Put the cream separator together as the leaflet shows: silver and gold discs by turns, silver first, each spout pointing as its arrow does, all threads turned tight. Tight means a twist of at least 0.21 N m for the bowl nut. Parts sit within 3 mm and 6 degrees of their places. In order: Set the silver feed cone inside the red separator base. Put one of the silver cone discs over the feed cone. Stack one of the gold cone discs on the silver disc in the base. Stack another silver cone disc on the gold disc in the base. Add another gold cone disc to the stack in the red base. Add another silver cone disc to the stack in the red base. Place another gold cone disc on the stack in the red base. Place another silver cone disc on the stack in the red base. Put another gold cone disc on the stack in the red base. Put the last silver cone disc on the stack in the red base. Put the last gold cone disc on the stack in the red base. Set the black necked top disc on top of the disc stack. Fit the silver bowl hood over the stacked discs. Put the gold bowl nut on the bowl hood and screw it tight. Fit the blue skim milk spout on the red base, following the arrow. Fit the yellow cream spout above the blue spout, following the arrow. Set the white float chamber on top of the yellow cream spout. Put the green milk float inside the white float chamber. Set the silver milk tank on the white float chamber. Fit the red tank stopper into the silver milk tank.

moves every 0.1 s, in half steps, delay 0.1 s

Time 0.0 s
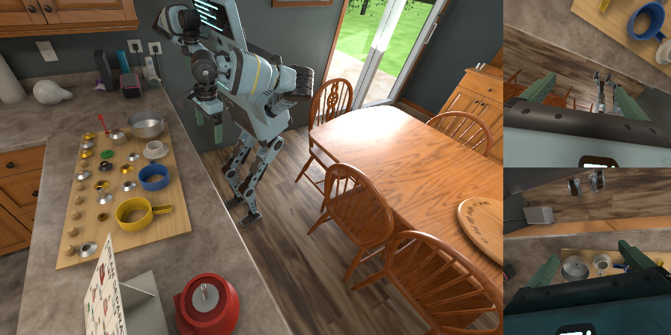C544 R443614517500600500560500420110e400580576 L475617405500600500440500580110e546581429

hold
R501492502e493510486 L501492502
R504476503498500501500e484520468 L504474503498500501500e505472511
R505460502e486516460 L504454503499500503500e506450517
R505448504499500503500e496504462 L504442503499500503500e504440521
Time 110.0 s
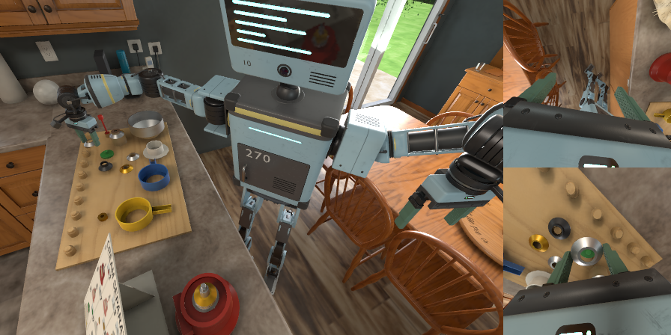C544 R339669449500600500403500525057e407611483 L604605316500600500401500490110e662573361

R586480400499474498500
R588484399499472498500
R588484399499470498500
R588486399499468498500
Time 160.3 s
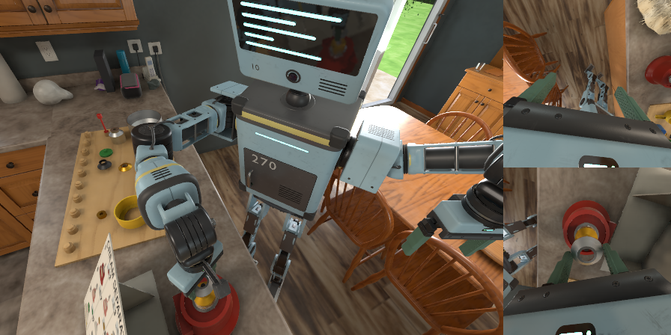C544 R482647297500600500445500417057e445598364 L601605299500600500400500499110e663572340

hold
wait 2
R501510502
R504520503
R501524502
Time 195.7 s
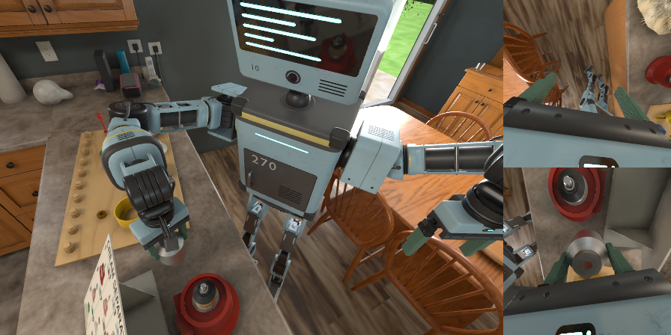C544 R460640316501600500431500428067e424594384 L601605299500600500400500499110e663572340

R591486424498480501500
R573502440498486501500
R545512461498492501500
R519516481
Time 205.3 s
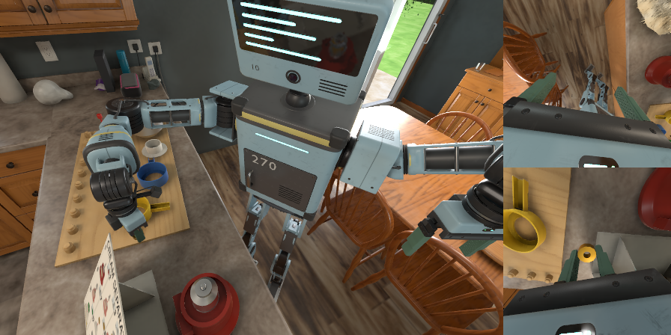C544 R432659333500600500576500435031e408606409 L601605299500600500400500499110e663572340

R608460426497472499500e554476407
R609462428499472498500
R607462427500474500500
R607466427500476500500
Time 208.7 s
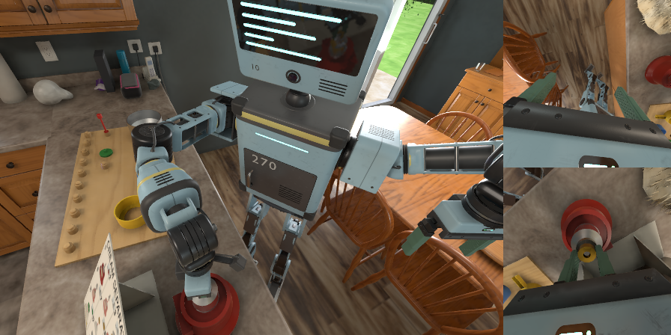C544 R482652298500600500513500401031e445599364 L601605299500600500400500499110e663572340

R501500497499570498500
R501500497499598498500
R501500497499610498500
R501500497499614498500
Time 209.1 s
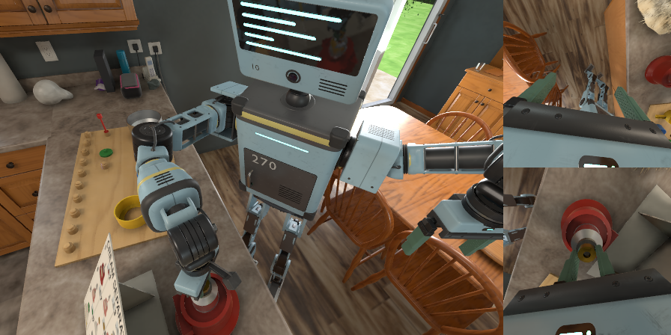C544 R482652298500600500463500407031e445598364 L601605300500600500400500499110e663572340

R501500497499614498500
R500500496499614498500
R500500496499614498500e503486501
R500500496499610498500
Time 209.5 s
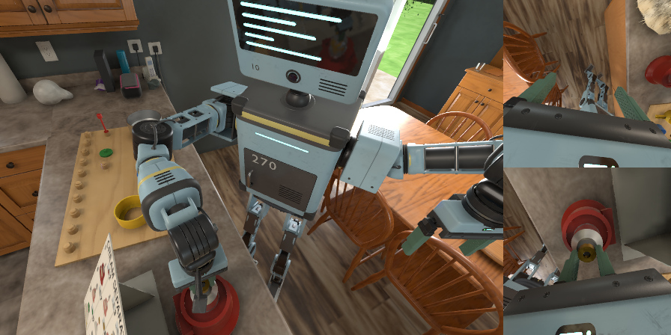C544 R482652298500600500406500467031e445597365 L601605300500600500400500499110e663572340

R498500496499584498500
R498500496499554498500
R498500496499540498500
R498500496499538498500
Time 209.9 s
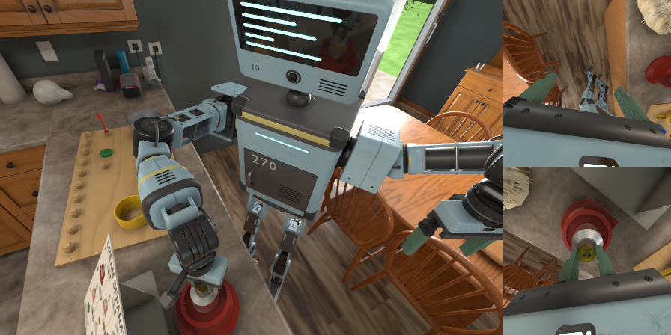C544 R482652298500600501404500528031e446595365 L601605300500600500400500499110e663572340

R498500496499538498500
R498500496500544500500
R497500495498570501500
R497500495497598499500
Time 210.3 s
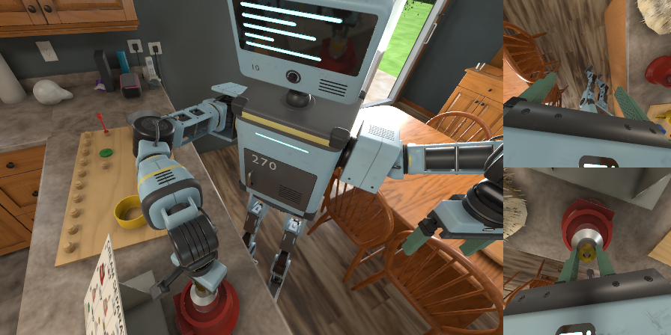C544 R482652298500600501417500556031e446594365 L601605300500600500400500499110e663572340

R495500496499610498500
R496500497499614498500
R496500497500614500500e506480504
R496500497500614500500
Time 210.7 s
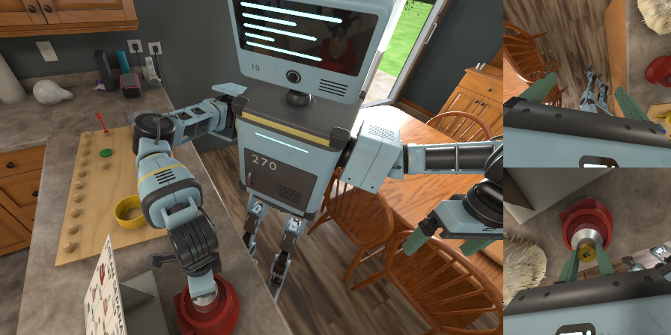C544 R482652298501600500480500598031e446592365 L601605299500600500400500499110e663572340

R496500497500614500500
R496500497500608500500
R496500497500568500500
hold
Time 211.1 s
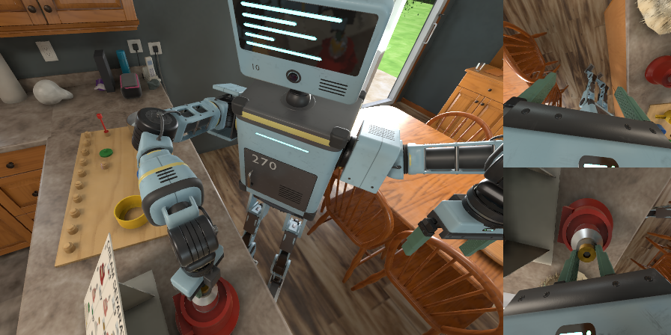C544 R482652298500600500559500580031e448588365 L601605300500600500400500499110e663572340

hold
hold
R497500499500500500510
R497500499500500500509
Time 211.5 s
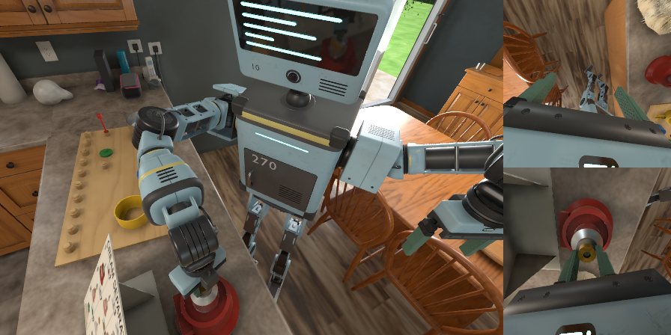C544 R482652297500600500568500574031e448588365 L601605300500600500400500499110e663572340

R497500499
hold
R500500500500476500500
R500500500500432500500
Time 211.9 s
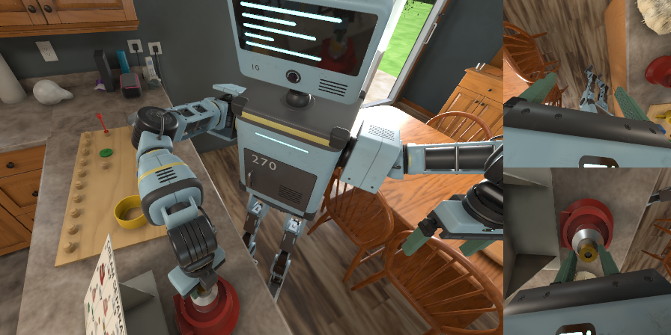C544 R482652297500600500568500574040e448588365 L601605299500600500400500499110e663572340

R500500500498400501500
R500500500499392503500
R500502500501390502500
R500502500501390502500
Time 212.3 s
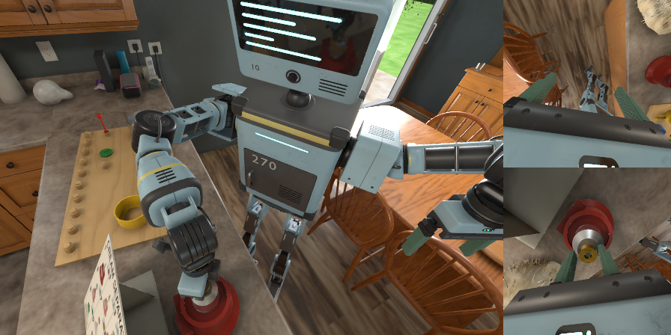C544 R482652297500600500500500600040e447590365 L601605299500600500400500499110e663572340

R500500500500390500500
R501500502500390500500
R500500500498390501500
R500500500498390501500
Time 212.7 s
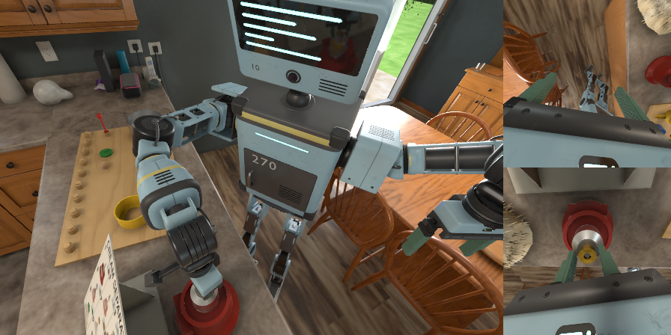C544 R482652297500600500434500575040e446594365 L601605299500600500400500499110e663572340

R500500500501392502500
R500500500501390502500
R500500500500390500500e500502500
R500500500500390500500
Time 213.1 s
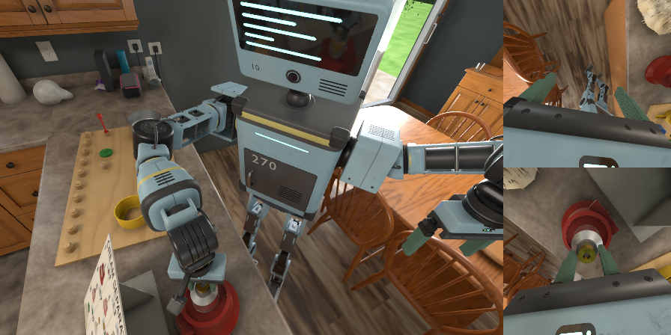C544 R482652297500600500400500492040e446596364 L601605299500600500400500499110e663572340

R500500500498392501500
R500502500498392501500
R500500500500390500500
R500500500501390502500
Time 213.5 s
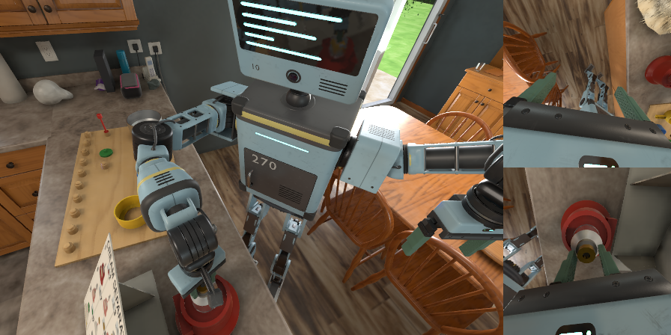C544 R482652297500600500438500422040e445597365 L601605299500600500400500499110e663572340

R500500500501390502500
R500500500498390501500
R500500500500390500500
R500500500500390500500
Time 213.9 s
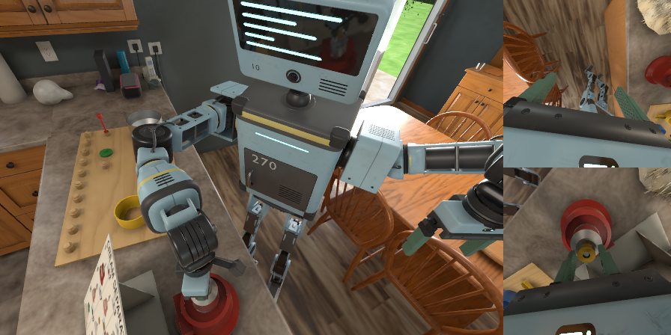C544 R482652297500600500505500400040e445599364 L601605299500600500400500499110e663572340

R500500500501392502500
R500500500499392503500
R502500499498390501500
R500500500500390500500
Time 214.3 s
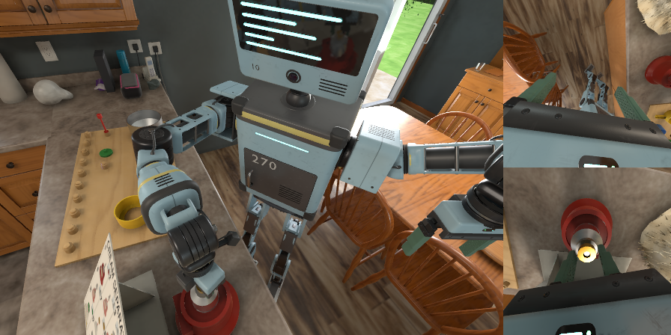C544 R482652297500600500583500444040e445601364 L601605299500600500400500499110e663572340

R500500500501390502500
R500500500501390502500
R500500500500416500487e498496501
R500500500500458500500
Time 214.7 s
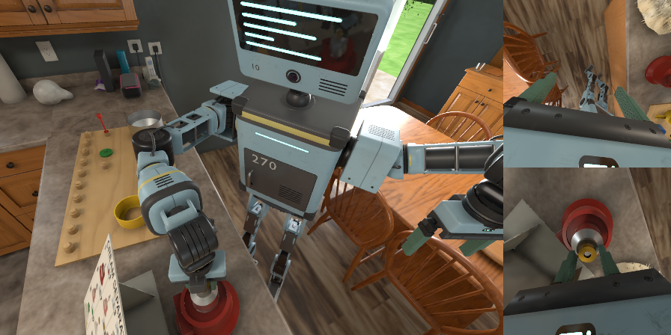C544 R482652297500600500598500520040e445602364 L601605299500600500400500499110e663572340

hold
hold
R498500501500526500500
R498500501500570500500
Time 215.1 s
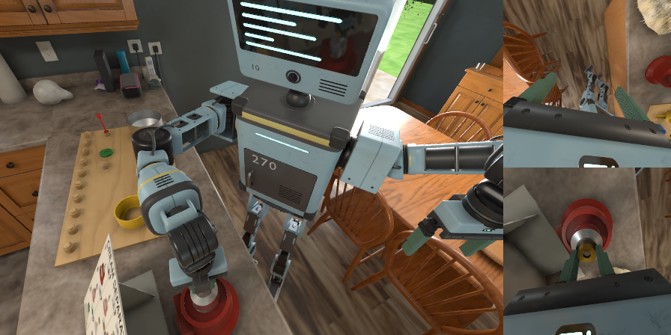C544 R482652297500600500596500528031e445601364 L601605299500600500400500499110e663572340

R498500501500600500500
R498500501500610500500
R500500500500612500500
R500500500499610498500
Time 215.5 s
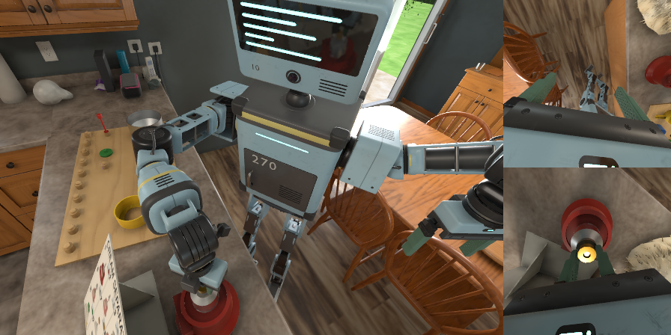C544 R482652297500600500594500467031e445601364 L601605299500600500400500499110e663572340

R500500500499610498500
R500500500499610498500
R500500500499612498500
R500500500499612498500
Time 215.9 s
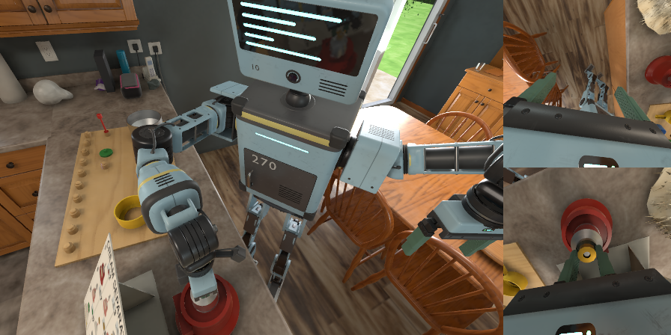C544 R482652297499600500529500404031e445600364 L601605299500600500400500499110e663572340

R501500497499610498500
R501500497499610498500e501488502
R501500497499610498500
R501500497499610498500
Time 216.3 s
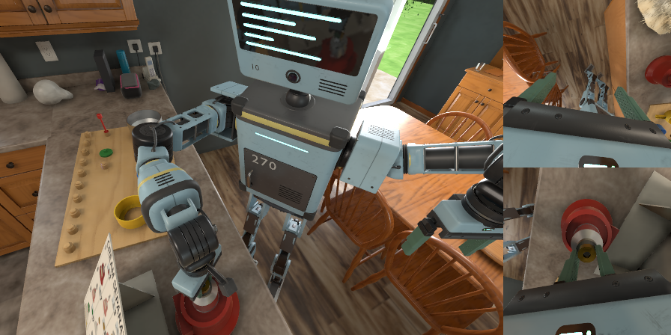C544 R482652298500600500449500414031e445598364 L601605300500600500400500499110e663572340

R501500497499610498500
R500500496499612498500
R500500496499612498500
R500500496499610498500
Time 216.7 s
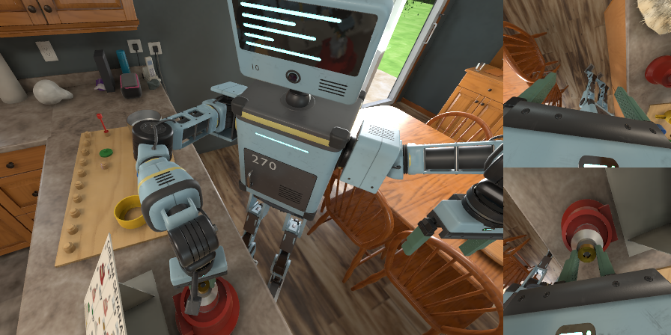C544 R482652298500600501405500469031e445597364 L601605300500600500400500499110e663572340

R498500496499610498500
R498500496499612498500e504484503
R498500496499612498500
R498500496500612500500
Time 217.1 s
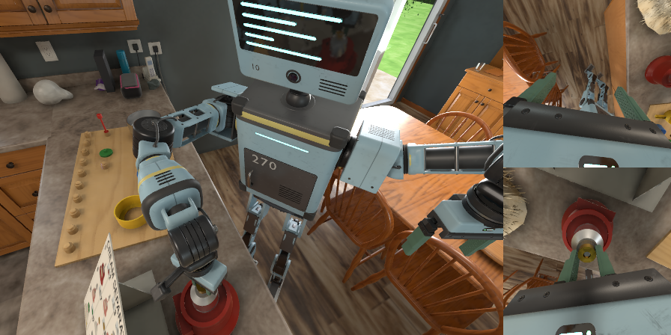C544 R482652298500600501419500558031e446594365 L601605300500600500400500499110e663572340

R498500496500610500500
R496500497499610498500
R496500497500612500500
R496500497500612500500
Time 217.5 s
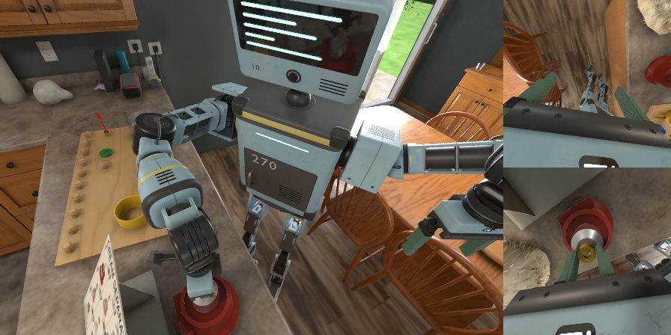C544 R482652298501600501488500599031e447592365 L601605299500600500400500499110e663572340

R496500497500610500500
R496500497500610500500
R496500497500586500500
R496500497500542500500
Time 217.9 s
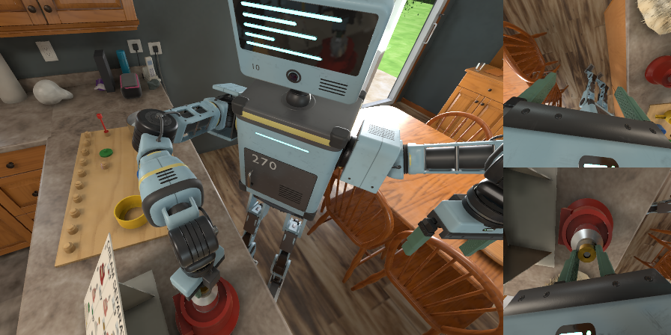C544 R482652298500600500563500577031e448589365 L601605300500600500400500499110e663572340

hold
hold
R499500498500500500500
hold
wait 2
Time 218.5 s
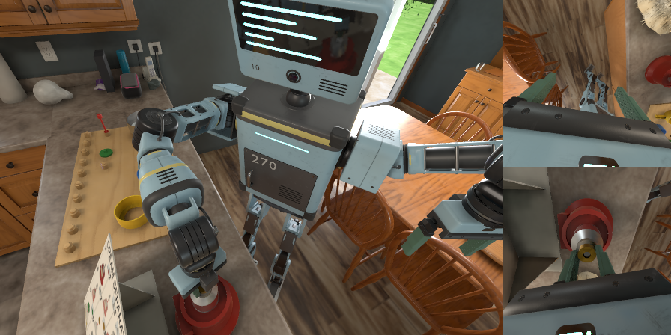C544 R482652297500600500572500570031e448589365 L601605299500600500400500499110e663572340

R500500500500500500500
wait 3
R500500500500500500510
R500500500500500500509
hold
hold
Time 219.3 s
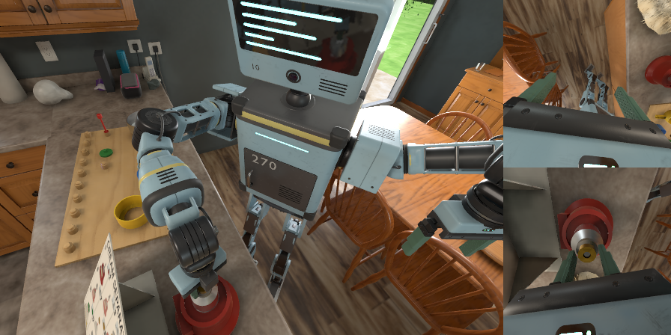C544 R482652297500600500572500570041e448589365 L601605299500600500400500499110e663572340

hold
R499500498500470500500
R497500499500426500500
R497500499500398500500
R498500501499390503500
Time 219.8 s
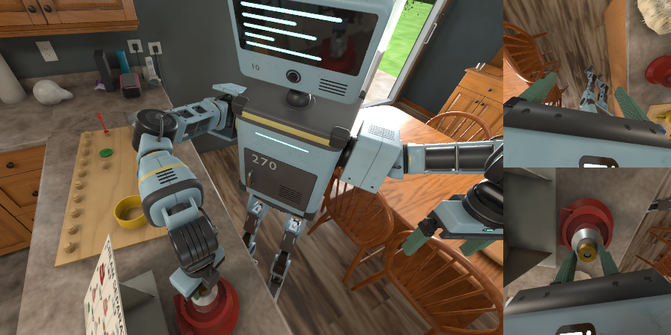C544 R482652297500600500559500581040e447590365 L601605299500600500400500499110e663572340

R500500500499390503500
R501500502500390500500
R500500500500390500500
R500500500498390501500
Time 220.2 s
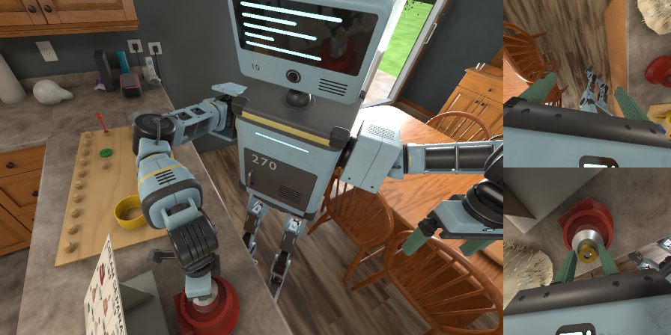C544 R482652297500600500472500596040e446593365 L601605299500600500400500499110e663572340

R500502500499390503500
R500500500501392502500
R500500500501390502500
R500500500500390500500
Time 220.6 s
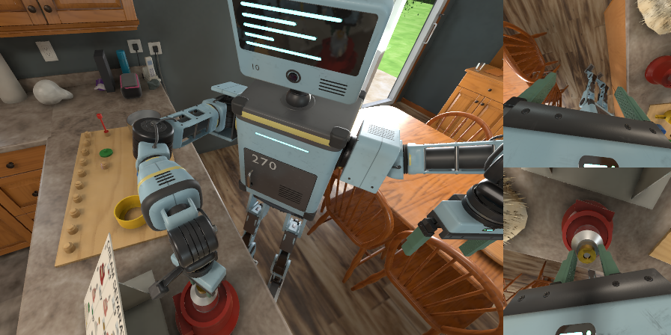C544 R482652297500600500411500545040e446595365 L601605299500600500400500499110e663572340

R500502500500390500500
R500500500498390501500
R500500500498390501500e500500500
R500500500501392502500
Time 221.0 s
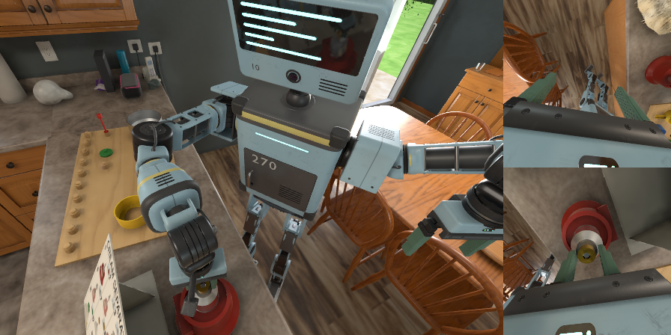C544 R482652297500600500403500475040e445598365 L601605299500600500400500499110e663572340

R500498500501392502500
R500502500500390500500
R500500500500390500500
R500500500500390500500
